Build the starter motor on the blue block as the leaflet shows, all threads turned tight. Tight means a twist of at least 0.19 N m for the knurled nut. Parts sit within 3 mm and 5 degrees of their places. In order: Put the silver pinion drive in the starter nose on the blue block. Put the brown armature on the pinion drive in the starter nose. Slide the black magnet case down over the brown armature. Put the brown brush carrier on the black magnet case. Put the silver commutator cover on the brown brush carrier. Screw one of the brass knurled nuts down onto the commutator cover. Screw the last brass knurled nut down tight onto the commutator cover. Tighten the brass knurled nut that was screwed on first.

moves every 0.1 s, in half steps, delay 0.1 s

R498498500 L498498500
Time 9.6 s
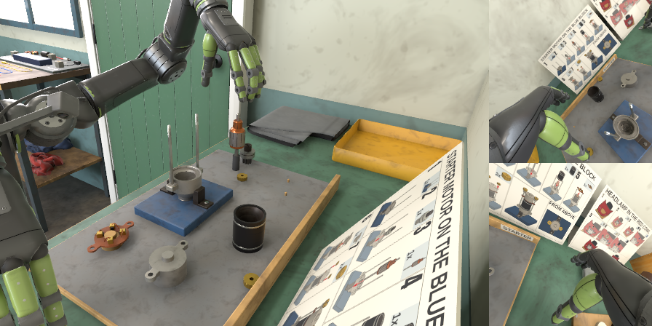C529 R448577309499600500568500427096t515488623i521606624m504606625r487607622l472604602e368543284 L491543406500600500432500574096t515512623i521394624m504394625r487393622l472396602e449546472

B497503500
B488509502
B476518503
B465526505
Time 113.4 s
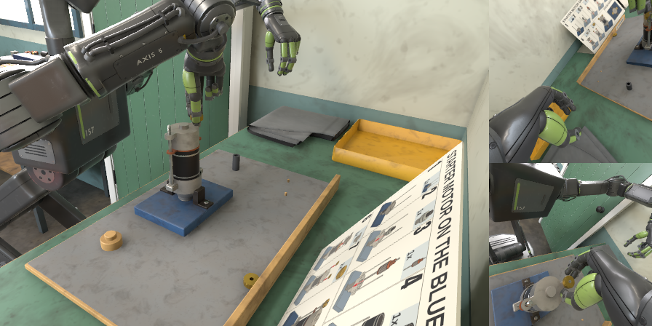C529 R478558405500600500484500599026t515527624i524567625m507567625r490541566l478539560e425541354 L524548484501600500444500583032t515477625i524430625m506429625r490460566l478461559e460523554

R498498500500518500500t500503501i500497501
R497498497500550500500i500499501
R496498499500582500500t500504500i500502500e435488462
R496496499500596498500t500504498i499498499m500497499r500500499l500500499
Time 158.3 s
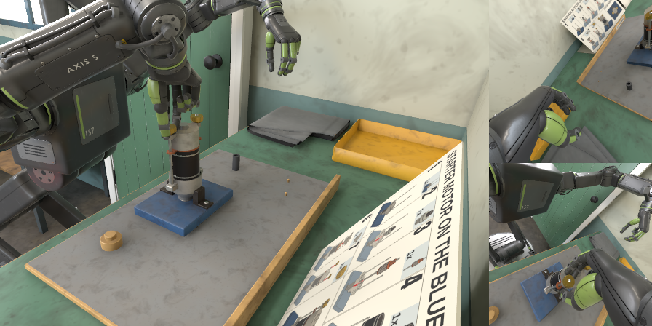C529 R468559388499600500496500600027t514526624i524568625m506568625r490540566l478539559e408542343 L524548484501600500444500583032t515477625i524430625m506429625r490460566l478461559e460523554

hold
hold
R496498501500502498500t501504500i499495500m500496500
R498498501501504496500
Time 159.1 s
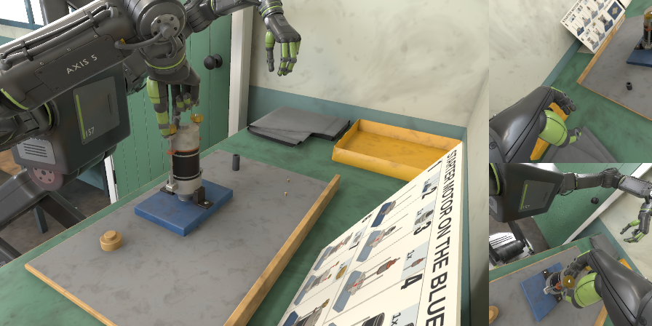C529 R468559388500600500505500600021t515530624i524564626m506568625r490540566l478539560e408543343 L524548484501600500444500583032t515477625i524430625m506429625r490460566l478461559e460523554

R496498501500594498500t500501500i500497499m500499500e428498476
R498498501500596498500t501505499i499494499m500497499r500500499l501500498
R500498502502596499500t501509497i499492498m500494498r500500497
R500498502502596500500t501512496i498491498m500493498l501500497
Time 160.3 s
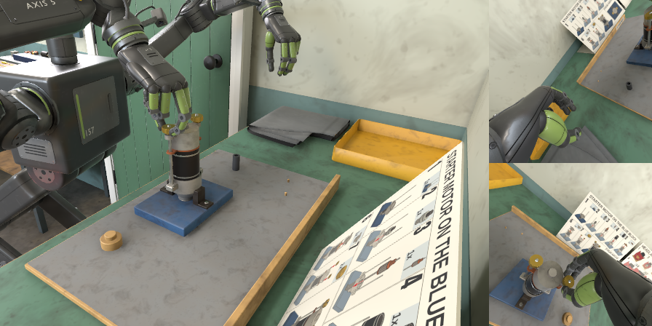C529 R468559389500600500581500441017t515532624i524563625m506565625r490540558l479539553e393525347 L524548484501600500444500583032t515477625i524430625m506429625r490460566l478461559e460523554

R499496498500556500500t501511496i499494498m500498499l500501499
R497498497500522500500t501513496i499493498m500497499r499501499l500501499
R497498497t502515495m500496498
Rr500501499l500501499
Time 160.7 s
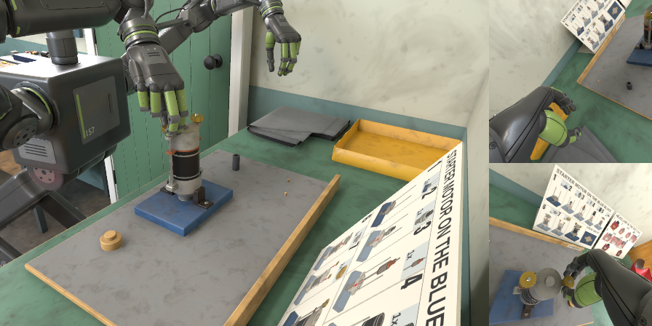C529 R468559389501600499556499417017t515532624i524562625m506565624r490541557l478541552e399517355 L524548484500600500444500583032t515477625i524430625m506429625r490460566l478461559e460523554

Rt501512496m500496499
R499498498501492502500t500504499i499498499m500499500
R499498498501478502500t500499500i500501500m500501500r500499501l500499501
R497498497501448502500t500497500i500503500m500504500
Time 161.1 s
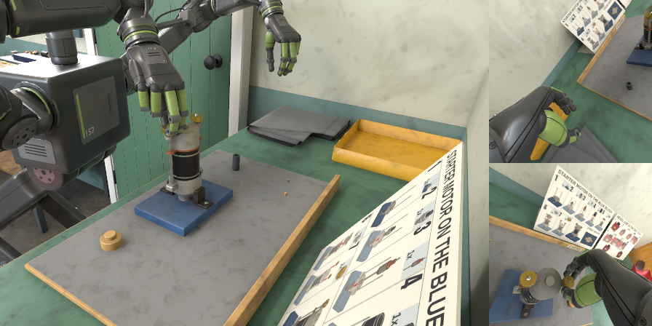C529 R468559389500600499559500419018t515531624i524563625m506565624r490542556l478542551e399517355 L524548484500600500444500583032t515477625i524430625m506429625r490460566l478461559e460523554

R494498499502418500500t500497500i500503500e459550447
R494498499502404500500m500502500
R496498499502402500500i500501500m500499500
R498498500502404499500m500498500
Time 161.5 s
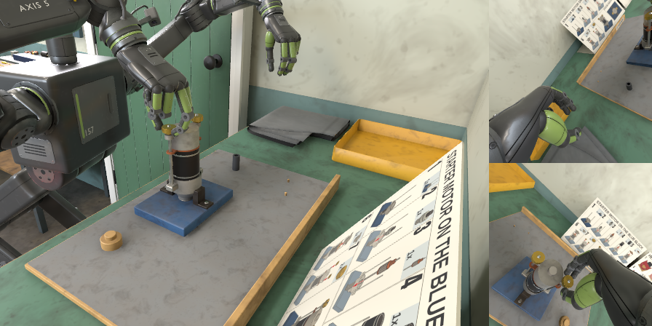C529 R467558389498600500595501467024t515528624i525566625m506568624r490541557l478541552e392527346 L524548484501600500444500583032t515477625i524430625m506429625r490460566l478461559e460523554

R498498500500404498500e480554471
R498498500500404498500t500499500i500502500r500499502l501500502
R498498500500404500500m500501500r500500503l501499502
R499500498500404500500r500500502l500500502
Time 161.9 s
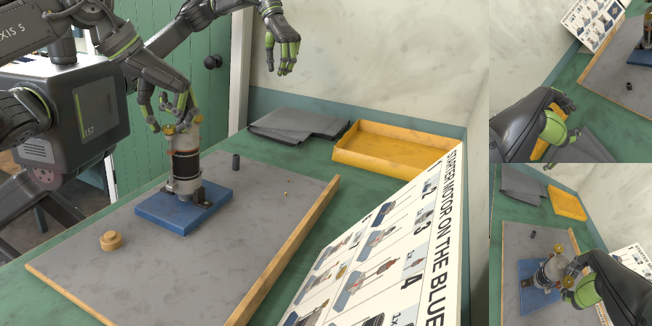C529 R467558389499600500592501538025t515527624i525567625m506567624r490540558l478541553e389539339 L524548484501600500444500583032t515477625i524430625m506429625r490460566l478461559e460523554

R499500498500404500500r500500501l500500501e536514503
R500498500500404498500r500500501l500500501
R500498502500404498500t500499500r500500502l500500502
R500498500500404500500e570496525
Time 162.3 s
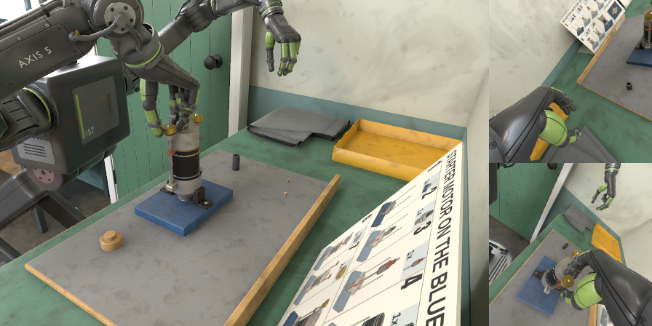C529 R468558388499600500544500590026t515527624i525568625m506568624r490540560l478540555e397543339 L524548484501600500444500583032t515477625i524430625m506429625r490460566l478461559e460523554

R500498500500408500500m500500501r500500502
R498498501500442500500i499500500r500500502l501499502
Rl501500501
Rr500500502l500500501
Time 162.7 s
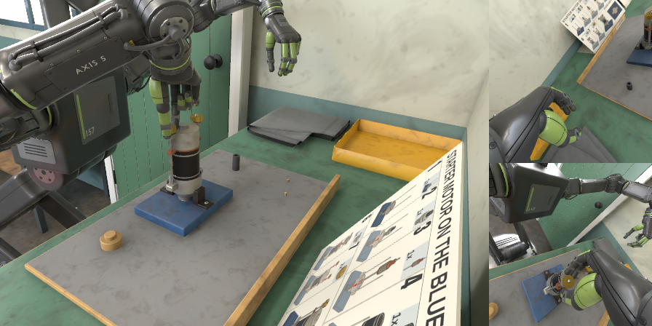C529 R468559388499600500492500600027t515526624i524568625m506568625r490540563l478540557e410542344 L524548484500600500444500583032t515477625i524430625m506429625r490460566l478461559e460523554

Rr500500502l500500501
Rt500503501i500495500m500495500r500500503l500499502
R500498500499502498500
R500498500499504496500t500504501i500495500m500499500
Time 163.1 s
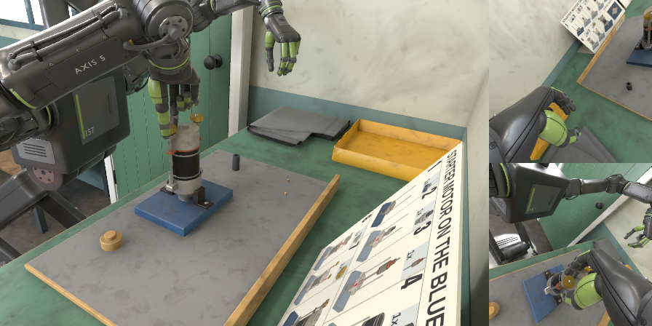C529 R468558388499600500493500600024t515527624i524566626m506567626r490540566l478539559e410542344 L524548484501600500444500583032t515477625i524430625m506429625r490460566l478461559e460523554

R498498500500510498500t500505500i500499500m500501499
R496498499500518498500t500504498i500498499m500496498r500500499
R498500500500548500500t501508497i499495498m500493498r500500497l501500498e459498484
R498498500500580500500t501510497i499493498m500491498
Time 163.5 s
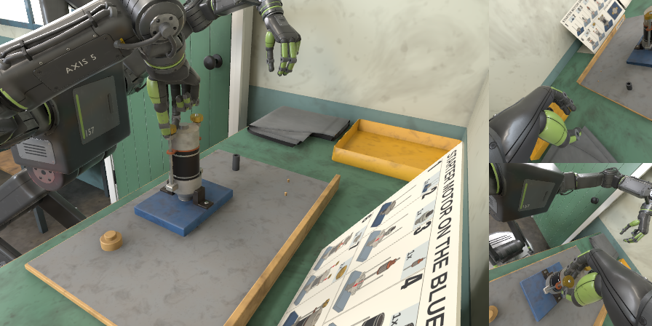C529 R468559388500600500505500600019t515531624i524564625m506566625r490540566l478539559e408543343 L524548484501600500444500583032t515477625i524430625m506429625r490460566l478461559e460523554

R496496499500594498500t501510497r500500497l501501497
R496498499500596498500t501512496i499493498r500500497
R498498500502596499500t502513496i498492498m499491497l500500498e443490490
R498498501502598499500t502513496i498491497m499491496r500500497l500500498
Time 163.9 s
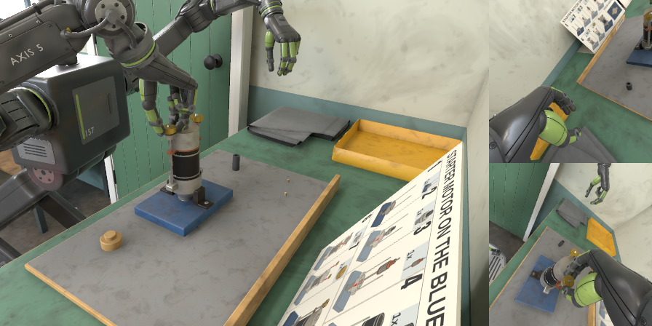C529 R467559388500600499567500574016t515533624i524564625m507565626r491540562l479540556e395543338 L524548484501600500444500583032t515477625i524430625m506429625r490460566l478461559e460523554

R498498501500598500500l500500498
R500498502500596500500r499500497l500501498
R500496502500596500500l500501498e499452520
R498496500502596499500r500501498l500501498
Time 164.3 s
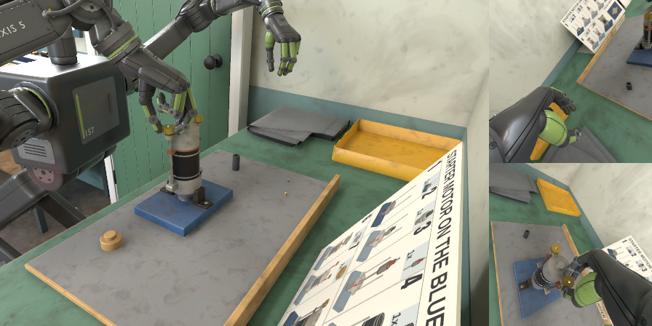C529 R467559389500600500599500511016t516532624i524563625m506564625r490540559l479540553e388538339 L524548484501600500444500583032t515477625i524430625m506429625r490460566l478461559e460523554

R500496500502598499500
R500496500500598500500e535430550
R500498500500598500500t500514495m500494498r499501499l500501499
R500496500500590500500
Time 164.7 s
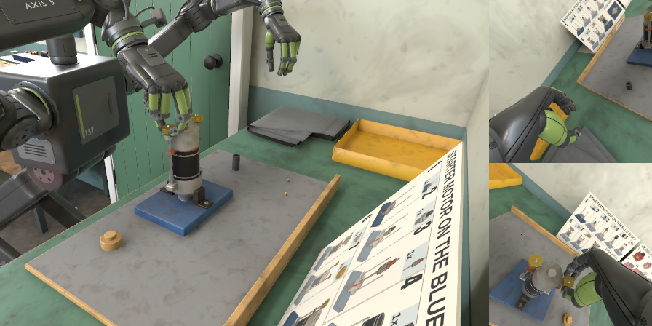C529 R468559389500600500581500441016t516532624i524563625m506563625r490541557l478541552e393525347 L524548484501600500444500583032t515477625i524430625m506429625r490460566l478461559e460523554

R498496500500556500500
R498498500500520498500t501515495i499493498r500501499
Rt502512497i499494499m500494498
R497496497t502511497i499496499m500495498r500501499
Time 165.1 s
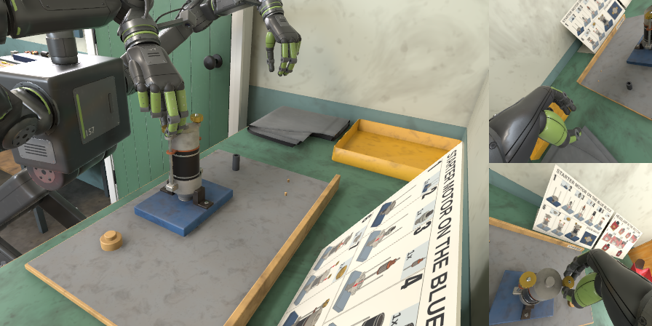C529 R468559389501600500556499417016t514531624i524562625m506563625r490542556l478542551e399517355 L524548484500600500444500583032t515477625i524430625m506429625r490460566l478461559e460523554

Rt501509498i499496499m500496499
R498498500501492502500t500503499i500499499m500499499
R498498500501480504500t499499500i500501500m500501500e488506491
R498498500501448502500t499497500i500503500m500503500
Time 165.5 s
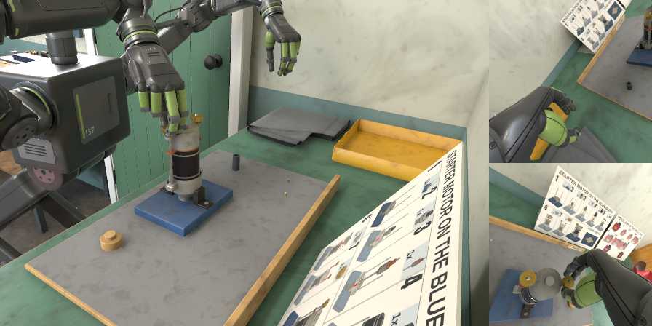C529 R468559389500600500560500420018t515530624i524563625m506564625r490543556l478542551e399518355 L524548484501600500444500583032t515477625i524430625m506429625r490460566l478461559e460523554

R496498499500418500500t499497500i500503500m500504500r500499500
R494498499500406498500
R497498497500404498500i500502500r500499502l500499501e462562452
R497498497500404500500t500499500r500499504
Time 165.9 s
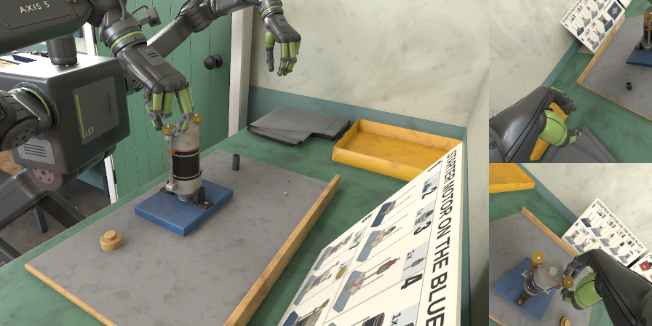C529 R468558389499600500595501467025t514527624i524566625m506568625r490542556l478542551e392527345 L524548484501600500444500583032t515477625i524430625m506429625r490460566l478461559e460523554

R496498499500404500500t501499500i500502500l501498505
R498500500500404500500r500499506l501499503
R500498498500404498500t501499500l501499506
R498498500500404498500r500500504e521520497
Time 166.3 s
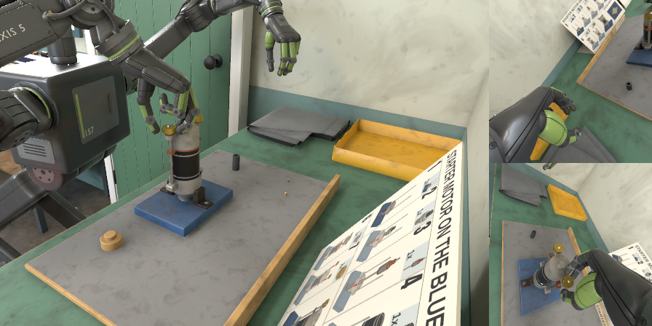C529 R467559389499600500593501538027t515526624i524568625m506568625r490540562l479540555e389539339 L524548484501600500444500583032t515477625i524430625m506429625r490460566l478461559e460523554

R498498500500402500500r500500502
R500500500500404500500i499500500r500500502
R500500500500404498500l500500501
R500498500500404498500e568496525
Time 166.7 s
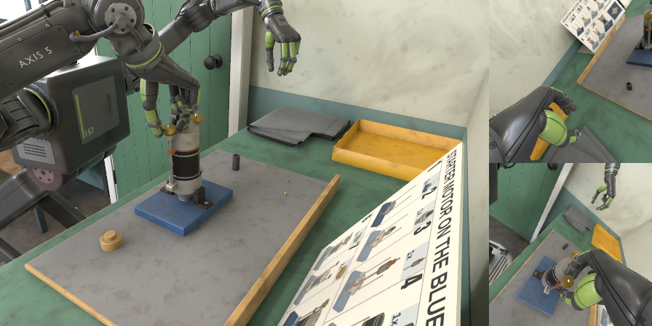C529 R468559388499600500544500590027t515526624i524568625m506568625r490540565l479539559e397542339 L524548484501600500444500583032t515477625i524430625m506429625r490460566l478461559e460523554

R500498502498410500500
R498498501498442500500
hold
R496498499500498500500
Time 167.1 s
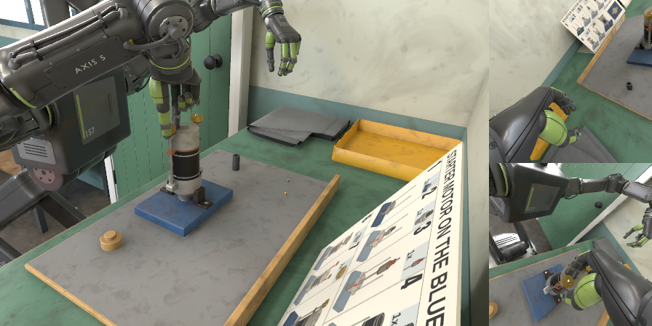C529 R468558388499600500492500600027t515526624i523568625m506568625r490540566l479539559e410542344 L524548484500600500444500583032t515477625i524430625m506429625r490460566l478461559e460523554

hold
Rt500504500i500496500m501496500
R500500502500502498500
R498500501500504498500i500496500m500501500
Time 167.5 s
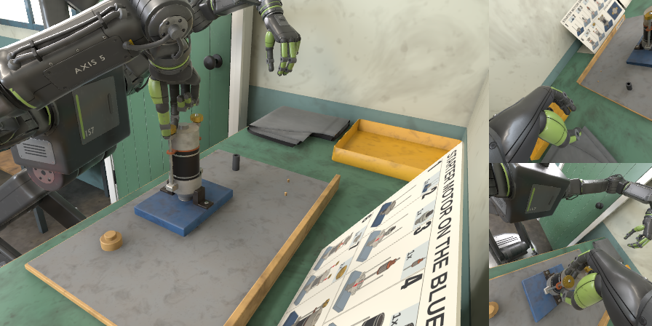C529 R468558388499600500492500600024t515528624i523566625m506567625r490540566l479539559e410542344 L524548484501600500444500583032t515477625i524430625m506429625r490460566l478461559e460523554

R496498499499510498500t500503500i500496500
R496498499498518500500t500503500i500501500
R498498500500548500500t500503500
R498498500500580500500t500501500i500497500m500498500e436498476
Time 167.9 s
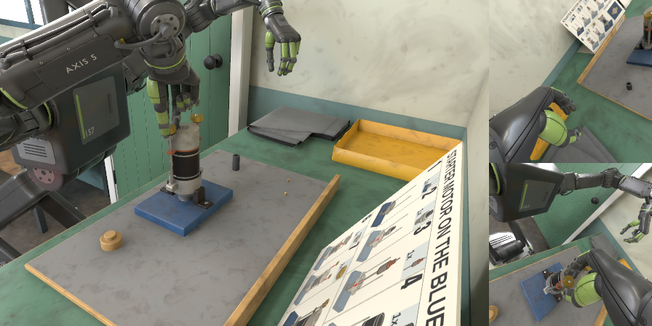C529 R468559388500600500505500600021t515531624i524565625m506568625r490540566l479539560e408542343 L524548484501600500444500583032t515477625i524430625m506429625r490460566l478461559e460523554

R496498501500594498500t501505499i499494499m500496499r500500498l500500498
R495496503502596499500t501506498i499492498m500496499r500500497
R498498501502596500500t501508497m500496498r500500497l501500497e445490491
R500498500502596500500t501509497m500495498r500500497
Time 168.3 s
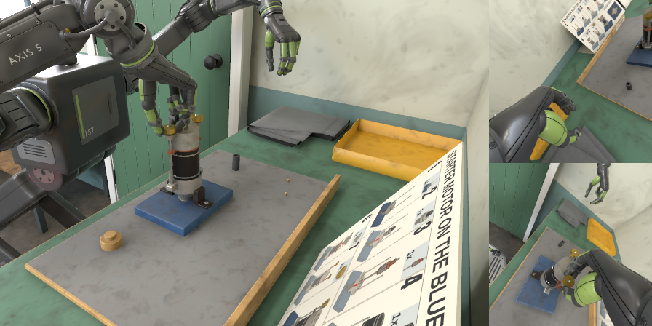C529 R467559389500600500568500574018t515532624i524564625m506567625r490540564l478539558e394543338 L523548484501600500444500583032t515477625i524430625m506429625r490460566l478461559e460523554

R500496502500596498500t501509497i499494498m500495498r500500497l501501498
R500496502500596498500t501511497i499493498r500500497l501500498
R500496500500598500500t501509498i499494499m500496499r500500497l500500498e501454521
R500496500502598500500t500508498l500500498
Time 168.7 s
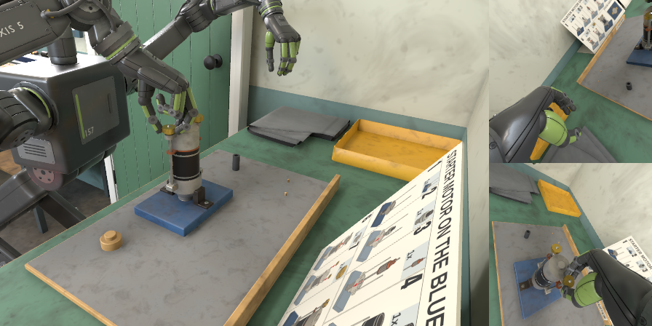C529 R467559389500600500599500511017t515533623i524564625m506566624r490540560l479540555e388538339 L524548484501600500444500583032t515477625i524430625m506429625r490460566l478461559e460523554

R500496500502598500500t500509497i498494498r500501497l500500498
R500498500500598500500t500508497l500501498e535430550
R500498500500598500500m500497499
R500496498500590500500t501509497r500501499l500501499
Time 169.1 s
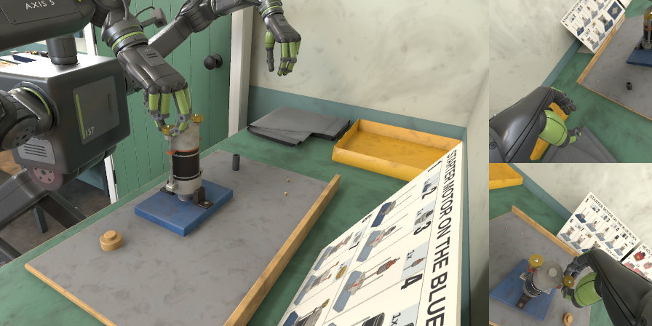C529 R468559389500600500581500442017t515532624i524563625m506565624r490541557l479540552e393525347 L524548484501600500444500583032t515477625i524430625m506429625r490460566l478461559e460523554

R499496498500556500500i499495499l500501499e527462541
R499496498500522500500t501512497m500497499r499501499
R497496497t502514496i499494499m500496499r499501499
Rt502516495i499494498m500496498r499502499
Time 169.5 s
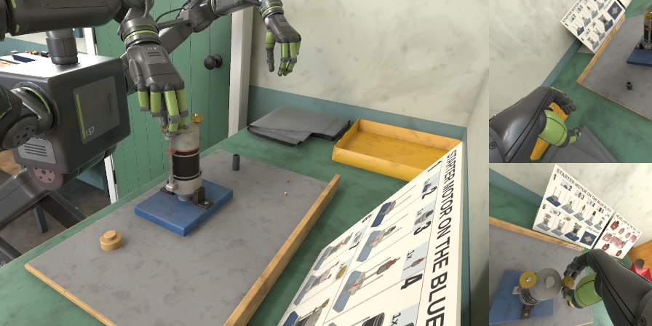C529 R468559389500600499556499417017t515531624i524563625m506565624r490542556l478542551e399516356 L524548484500600500444500583032t515477625i524430625m506429625r490460566l478461559e460523554

R497498497502496500500t501512497i499495499m500497499r500501500
R499498498502490500500t500504499i500498499m500499499r500499500
R498498500501478502500t500499500i500501500m500501500
R496498499501448502500t500497500i500504500m500504500
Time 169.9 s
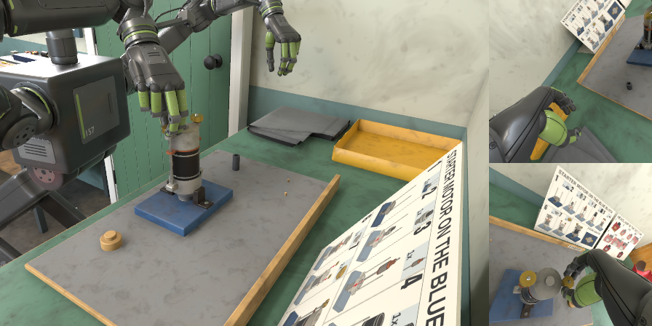C529 R468559389500600500560500420018t515531624i524563625m506565624r490542556l478542551e399517355 L524548484501600500444500583032t515477625i524430625m506429625r490460566l478461559e460523554

R496498499502418500500t499497500
R496498499502406499500e456564442
R496498499500404498500i500502500m500499500r500500501l500500501
R496498499500404498500t500498500m500499501r500499504
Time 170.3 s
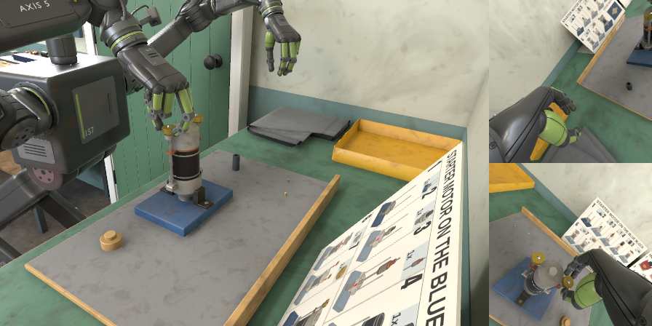C529 R468558389499600500594501467025t515528624i524567626m506568624r490541556l478542551e392526346 L524548484501600500444500583032t515477625i524430625m506429625r490460566l478461559e460523554

R499498498500404500500m500500501r500499503l501498505
R499498498500402500500r500499506l500499503e494544480
R498498500500402498500l501498505
R498498500500404498500t500499500r500499503l501499504
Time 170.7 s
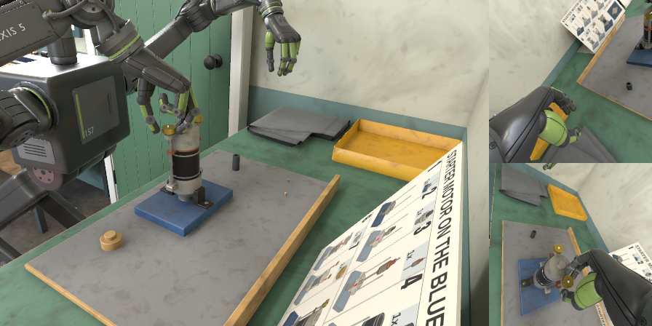C529 R467558389499600500592501539027t515526624i524568626m506568625r490540562l478540555e389538339 L524548484501600500444500583032t515477625i524430625m506429625r490460566l478461559e460523554

R499500498500404500500r500500502l501499503
R498500500500404500500r500500502l500500502e549504510
R500500500500404498500
R500498502500404498500r500500502
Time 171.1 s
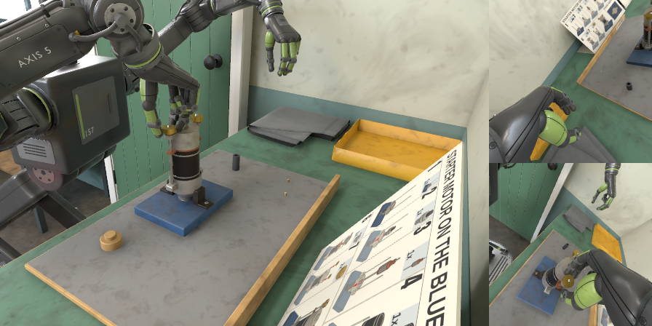C529 R467559388499600500544500590027t515526624i524568626m506568625r490540565l479539559e397542339 L524548484501600500444500583032t515477625i524430625m506429625r490460566l478461559e460523554

R500498502500410500500e571496529
R498498501500442500500
hold
hold
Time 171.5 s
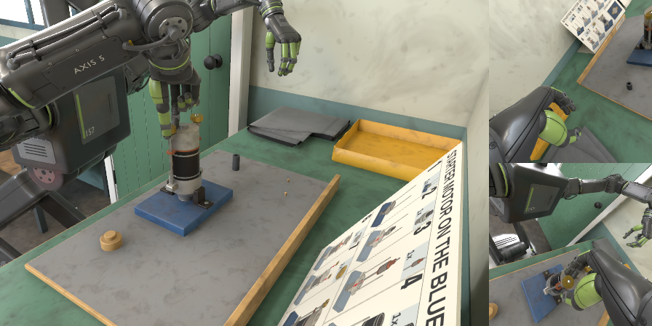C529 R468559388499600501492499600027t515526624i524568626m506568625r490540566l478539559e410542344 L524548484500600500444500583032t515477625i524430625m506429625r490460566l478461559e460523554

hold
R500498500499502498500t500504500i500494500m500495500
R500498500499504498500
R498498500499510498500i500494500m500499500
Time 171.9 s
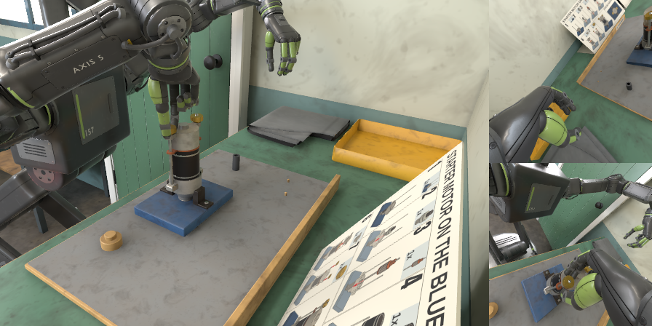C529 R468558388500600500493500600023t515527624i524565626m506567626r490540566l478539559e410542344 L524548484501600500444500583032t515477625i524430625m506429625r490460566l478461559e460523554

R496498499498518500500t500503500i499499499m500501499
R497500497500548500500t500503500
R498500500500580500500e436500476
R498496500500594498500i500497500m500498500
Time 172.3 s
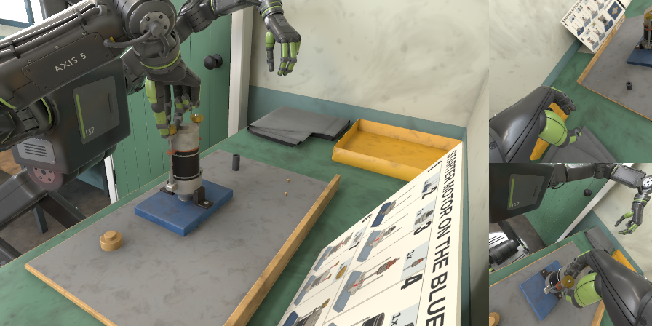C529 R468559388500600499520501598020t515531624i524565625m506567625r490540566l478539559e405542342 L524548484500600500444500583032t515477625i524430625m506429625r490460566l478461559e460523554

R498496501500596498500t501508498i499493499m500494499r500501498l500500498
R500498502502596499500t502514495i498490497m500491497r500500497l501500497
R500498502502596499500t502514495i498490497r500500497e455484497
R498498501500598498500t502515495i498489497m500492497r500500497l501501497
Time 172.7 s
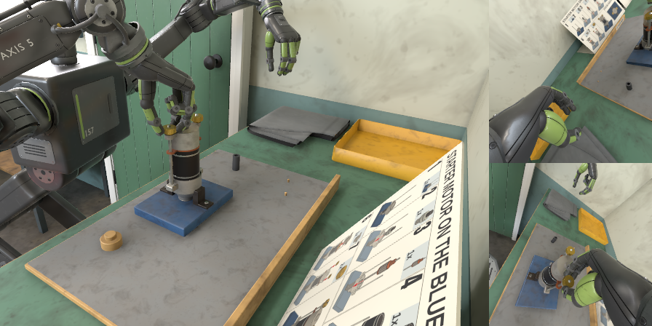C529 R467559389500600500580500560017t515532624i524563625m506565625r490540564l479539557e392542338 L524548484501600500444500583032t515477625i524430625m506429625r490460566l478461559e460523554

R500496502500598500500t501513496i498491498m500494498r500500497
R500496500502598500500t501510497m500495498r500500497l500500498
R500498500502598500500i499492498r500500497l500500498e511444529
R500498500500598500500m499495499l500500498
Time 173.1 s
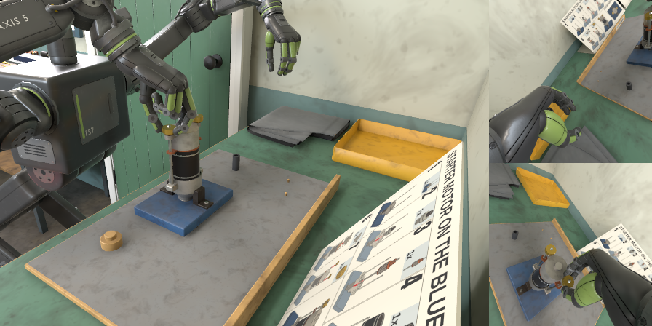C529 R467559389500600500600500491017t515532624i524563626m507565625r490540561l479540554e388535340 L524548484501600500444500583032t515477625i524430625m506429625r490460566l478461559e460523554

R500496500500596500500t500511497r500501497l500501498
R500498500500596498500i498493498m500496499l500501498e542432557
R500498498500590498500
R499496498500556500500r500501499l500501499
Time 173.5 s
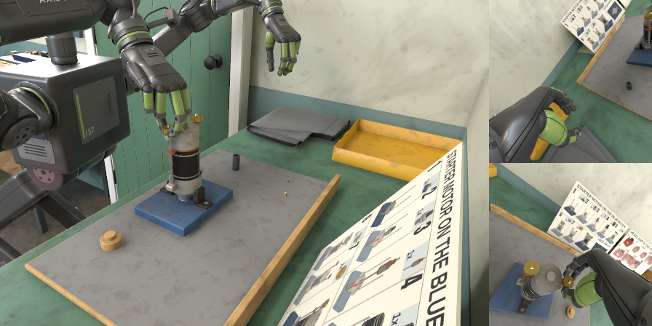C529 R468559389500600500569499428017t515531624i525562626m506564625r490541557l478541552e395521351 L524548484501600500444500583032t515477625i524430625m506429625r490460566l478461559e460523554

R499498498500520500500t501514496i498493498m500496498
Rt502515495i498492497m500495497r500501499
Rt502517494i498492497m500494497r499501499
Rt501513496i499494498m500496499
